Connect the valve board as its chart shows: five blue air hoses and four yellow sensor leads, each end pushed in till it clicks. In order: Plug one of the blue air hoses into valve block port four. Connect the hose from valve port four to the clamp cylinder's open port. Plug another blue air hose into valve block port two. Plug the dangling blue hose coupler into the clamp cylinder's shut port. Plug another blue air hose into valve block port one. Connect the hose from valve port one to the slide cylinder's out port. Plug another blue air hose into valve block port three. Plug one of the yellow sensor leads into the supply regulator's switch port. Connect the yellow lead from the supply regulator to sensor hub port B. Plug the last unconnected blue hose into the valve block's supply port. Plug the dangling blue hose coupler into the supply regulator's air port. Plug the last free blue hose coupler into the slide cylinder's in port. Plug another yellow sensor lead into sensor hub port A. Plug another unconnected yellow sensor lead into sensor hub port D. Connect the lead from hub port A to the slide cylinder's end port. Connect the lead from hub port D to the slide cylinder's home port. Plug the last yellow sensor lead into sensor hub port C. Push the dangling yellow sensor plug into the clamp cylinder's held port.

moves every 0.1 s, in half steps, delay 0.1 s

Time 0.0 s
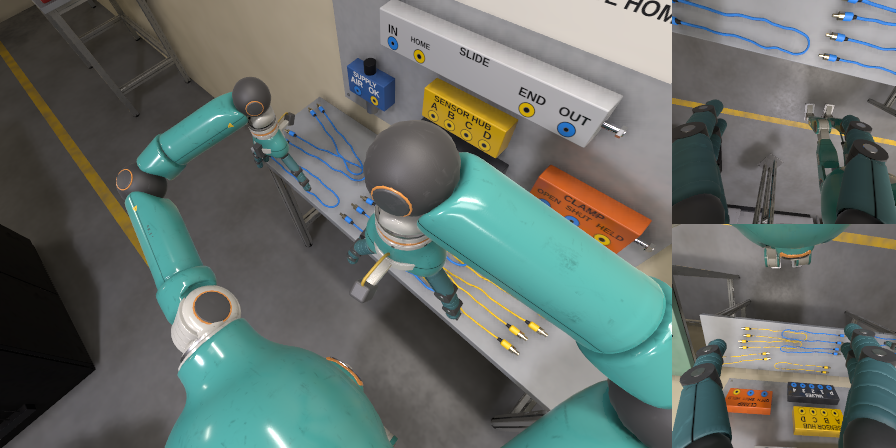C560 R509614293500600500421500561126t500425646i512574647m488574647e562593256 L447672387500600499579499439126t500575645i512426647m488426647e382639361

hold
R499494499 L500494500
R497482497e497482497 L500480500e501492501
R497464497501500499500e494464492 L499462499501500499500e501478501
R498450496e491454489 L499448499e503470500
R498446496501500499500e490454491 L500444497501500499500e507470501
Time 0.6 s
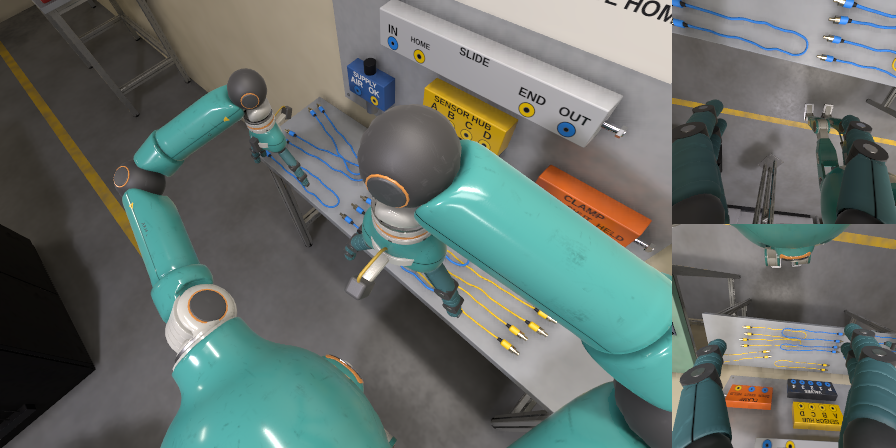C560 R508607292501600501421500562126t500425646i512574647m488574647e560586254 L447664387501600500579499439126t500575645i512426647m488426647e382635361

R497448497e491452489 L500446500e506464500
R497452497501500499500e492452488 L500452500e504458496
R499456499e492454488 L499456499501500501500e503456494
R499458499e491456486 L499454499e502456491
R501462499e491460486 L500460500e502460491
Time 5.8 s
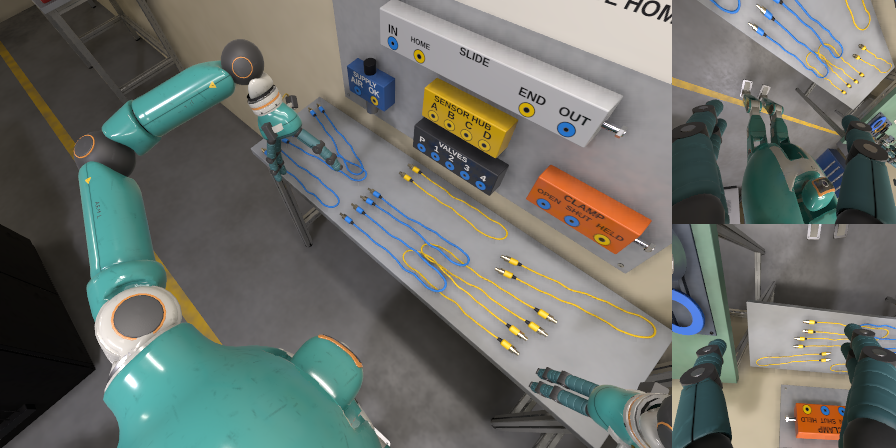C560 R573654255508599510421500561126t500425646i512574647m488574647e577597175 L470648367534587465590459487126t500575645i512426647m488426647e383611356

L553480459447450484500e487484491
L552476469441444487500e488486492
L553472481436440490500e488488492
L551466495432434492500e484482488
L544466511426430495500e482482487
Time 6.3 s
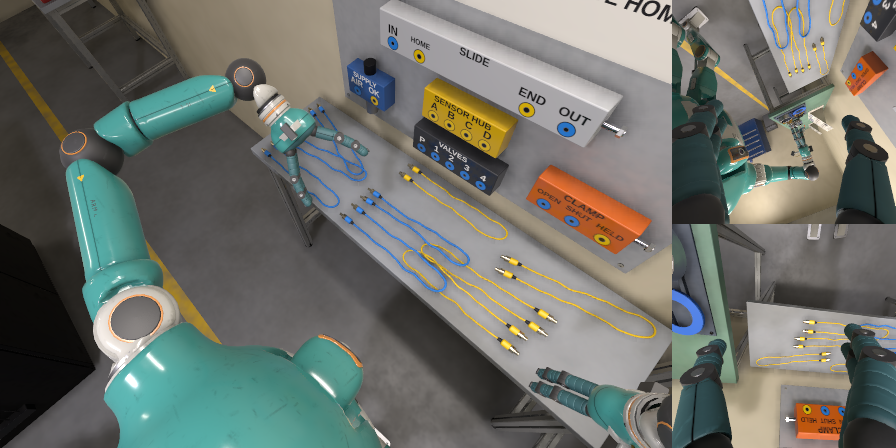C560 R573653255508599510421500561126t500425646i512574647m488574647e577597175 L485640359566558452574464557126t500575645i512426647m488426647e380606353

L540470531419426497500e481492488
L532474551413422497500e480492487
L520482567412424498500e482486487
L511486575416428494500e482488487
L503492573427434491500e480496487
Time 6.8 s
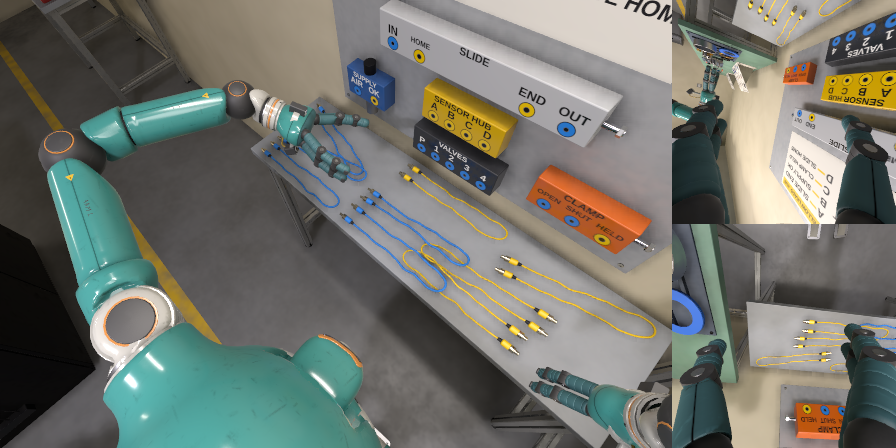C560 R573654255508599510421500561126t500425646i512574647m488574647e577597175 L493633374594526476516529594126t500575645i512426647m488426647e375604350

L499488564444442487500e480500487
L498484555461448486500e483504489
L500476554480450487500e483502489
L498478552493452496500
L491486546498456509500
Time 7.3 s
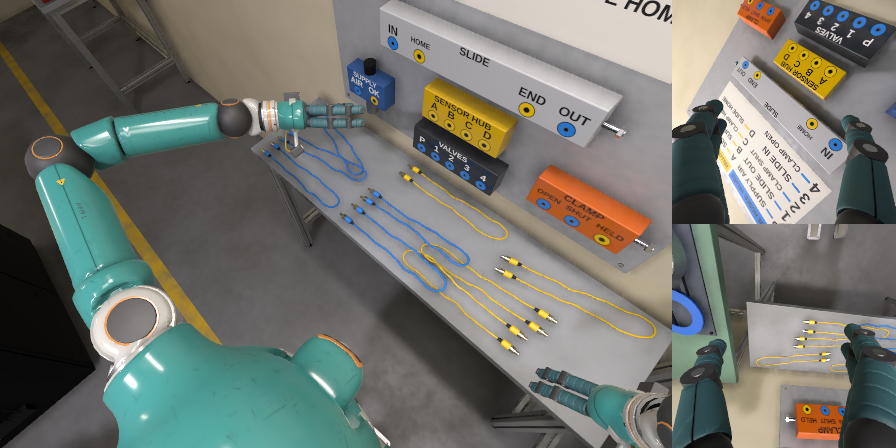C560 R573654255508599510421500561126t500425646i512574647m488574647e577597175 L493629391597515518476558578126t500575645i512426647m488426647e371604348

L482498538496458516500
L476508527495462523500e491496495
L469522513493470529500e488500495
L464536497490476534500e491500495
L462536485489482536500e493496493
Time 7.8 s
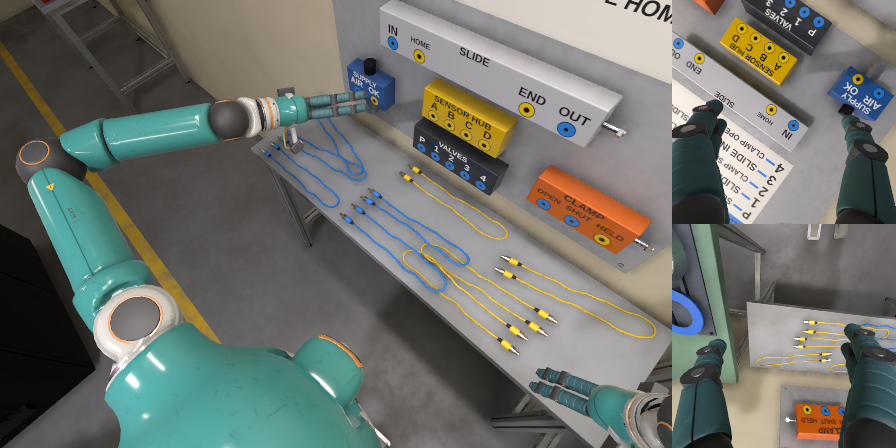C560 R573653255508599510421500561126t500425646i512574647m488574647e577597175 L487632397583534544444553564126t500575645i512426647m488426647e369603346

L459548471485488540500e494498495
L456546460484494542500e494498495
L454544450484498545500e494496495
L452538443485504543500e493494493
L450538439484508542500e498496496
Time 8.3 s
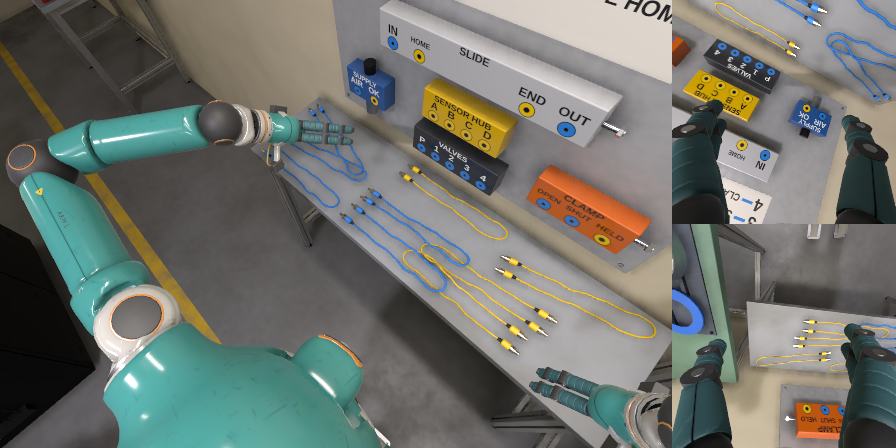C560 R573653255508599510421500561126t500425646i512574647m488574647e577597175 L473646385557571541422532554126t500575645i512426647m488426647e366602344

L447534436482508540500e498496496
L448528439481508539500e497496497
L448522442480510536500e497498497
L449516446482508532500
L451512450484506529500
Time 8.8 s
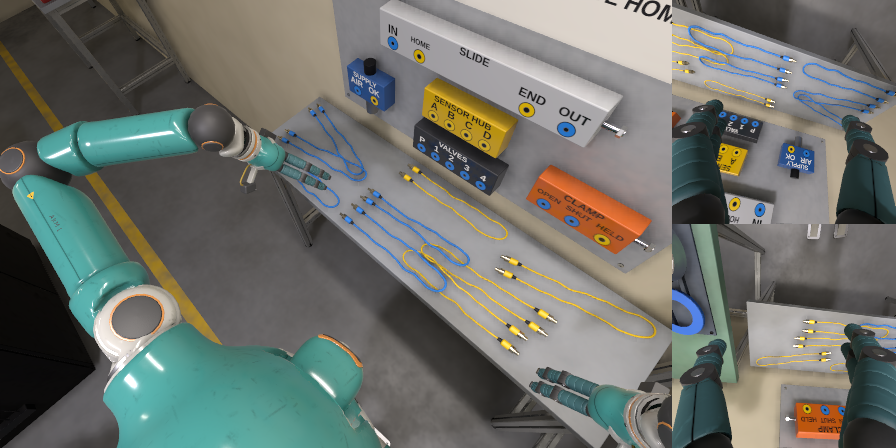C560 R573654255508599509421500561126t500425646i512574647m488574647e577597175 L457653369532592524419513558126t500575645i512426647m488426647e365601342

L454504458487506526500
L459504462487504523500
L463502469487504520500
L469500475489502517500
L475500480492502515500
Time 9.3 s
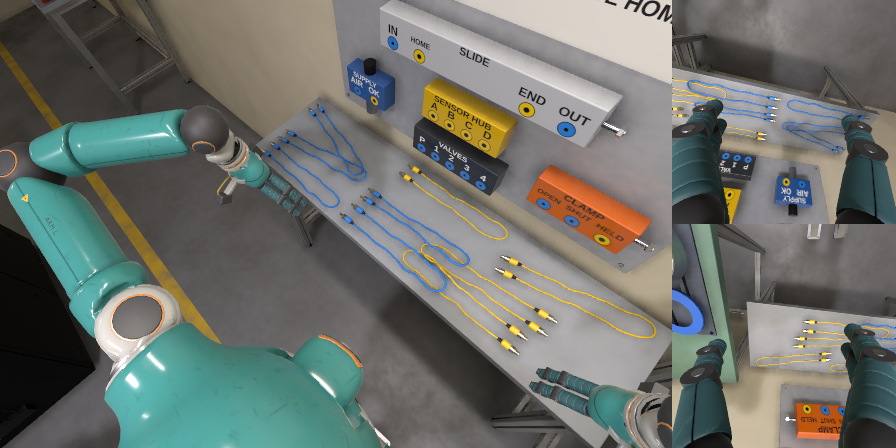C560 R573653255508599510421500561126t500425646i512574647m488574647e577597175 L446654359513598513420503560126t500575645i512426647m488426647e364599341

L481500482493502510500
L487500488496500507500
L494500495
L499500499499500501500
hold
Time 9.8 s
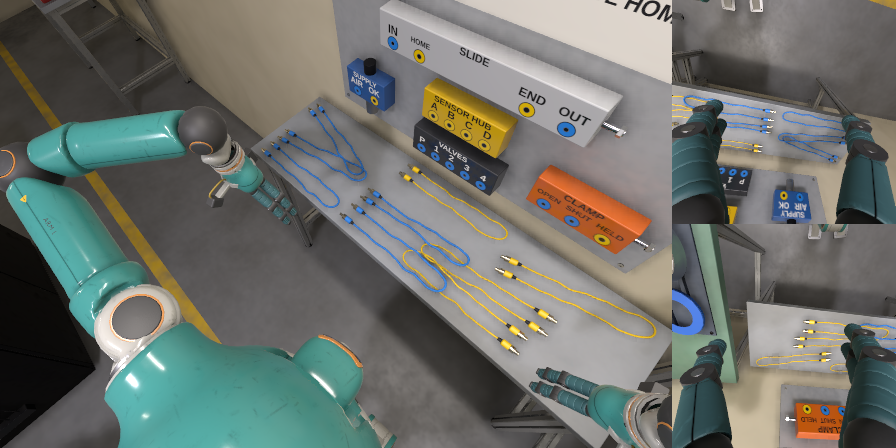C560 R573653255508599510421500561126t500425646i512574647m488574647e577597175 L443654356507599510420500561126t500575645i512426647m488426647e364599341

hold
hold
B503504498
B508509495
R499500504 B514515492
B519520490
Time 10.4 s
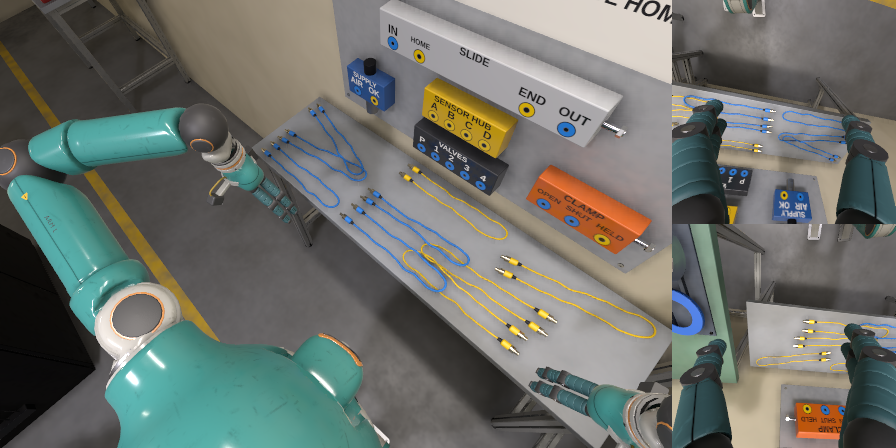C560 R573653255508599510421500562126t500425646i512574647m488574647e576597176 L443653357507599510421500561126t500575645i512426647m488426647e364599344

B523525488
B526529486
B528531484
B531534483
B533535482
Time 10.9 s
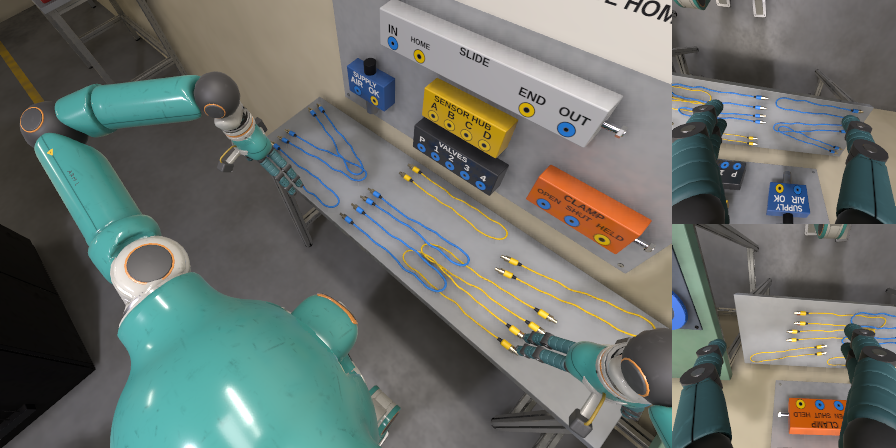C560 R570653270509599509425500566126t500425646i512574647m488574647e568597193 L446654379508599509424500565126t500575645i512426647m488426647e367599373

B533535482
B532535482
B530534483
B528531484
B526528485
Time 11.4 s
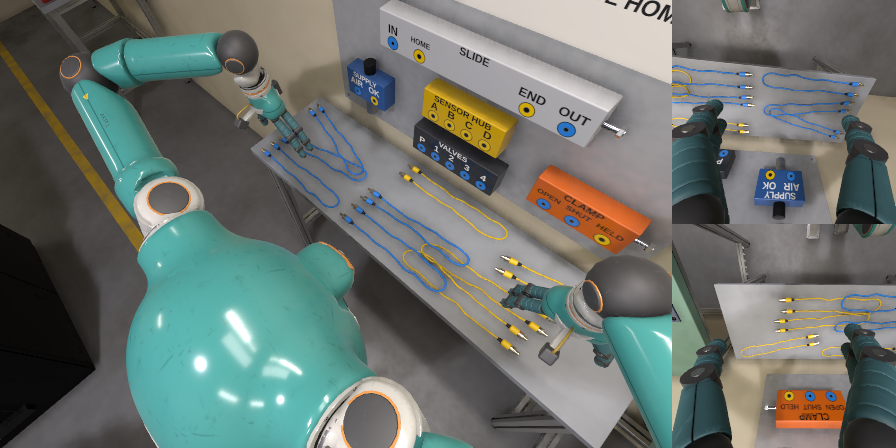C560 R568653289509599509429500571126t500425646i512574647m488574647e561597210 L451654406508599509429500570126t500575645i512426647m488426647e372599403

B523524487
B518520490
B513515493
B508509496
hold
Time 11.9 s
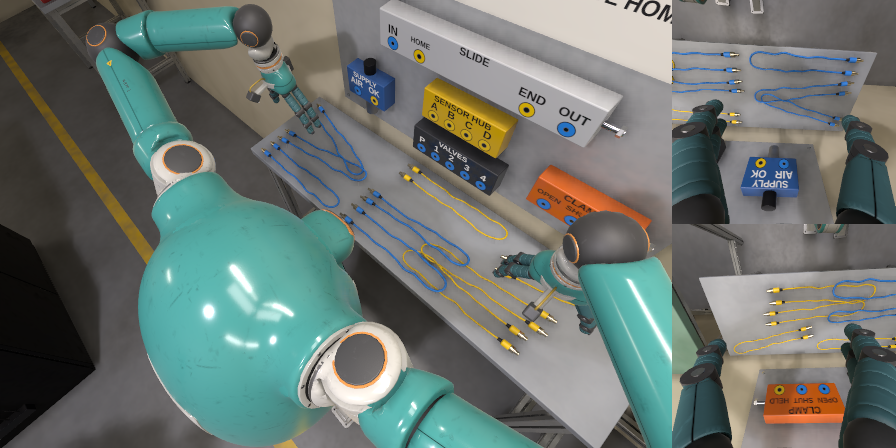C560 R567653299509599508432500573126t500425646i512574647m488574647e558597219 L455654420509599508432500573126t500575645i512426647m488426647e375599418

hold
hold
hold
hold
hold
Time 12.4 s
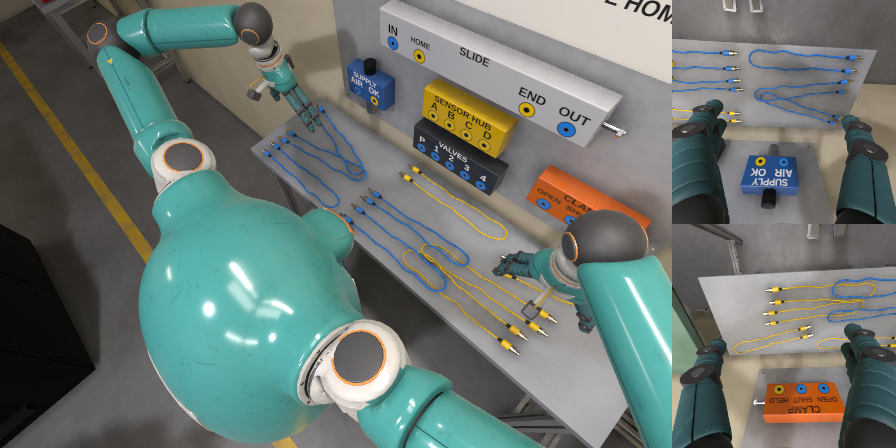C560 R567653299509599508432500573126t500425646i512574647m488574647e558597220 L456654420509599508432500573126t500575645i512426647m488426647e376599419

hold
hold
L511516491500492500500t500492500i500509500m500509500
L523534481500484500500t500488500i500512500m500512500
L527542476499476501500t500489500i500511500m500511500
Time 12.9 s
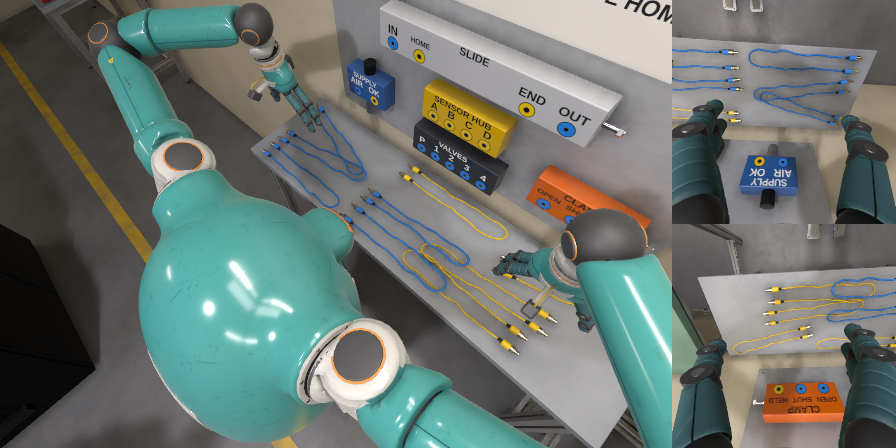C560 R567653299510599508432500573126t500425646i512574647m488574647e558597220 L457656419508599509429500570123t500571646i512431647m488431647e379601421

L527542476497468500500t500491499i500511499m500511499
L527542476499464499500t500493500i500511500m500511500
L526542475499462499500t500494500i500511500m500511500
L527542473499462499500t500494500i500512500m500512500
L527542473499464499500t500493500i500512500m500512500
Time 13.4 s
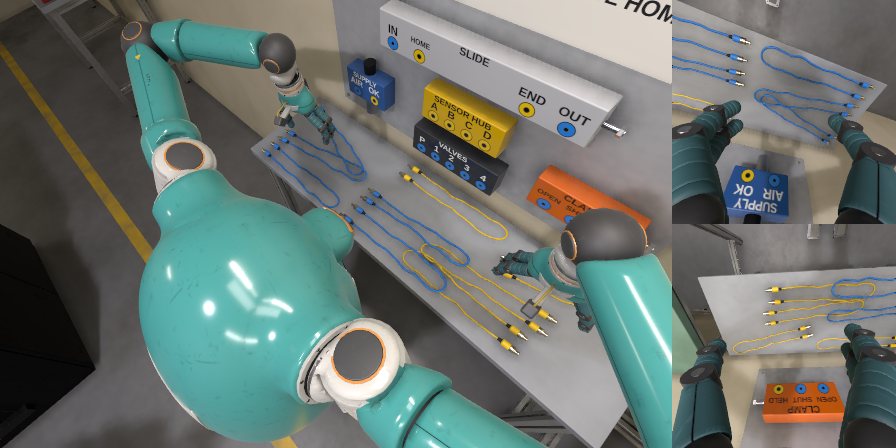C560 R567653299510599508432500573126t500425646i512574647m488574647e558597220 L464668413505599509411500545092t500557646i512448647m488448647e391608428

L526542475499464499500t500493500i500512500m500512500
L526540475499462499500t500492500i500512500m500512500
L524540473499462499500t500491500i500512500m500512500
L523542472499462499500t500491500i500512500m500512500
L520542472499462499500t500491500i500512500m500512500
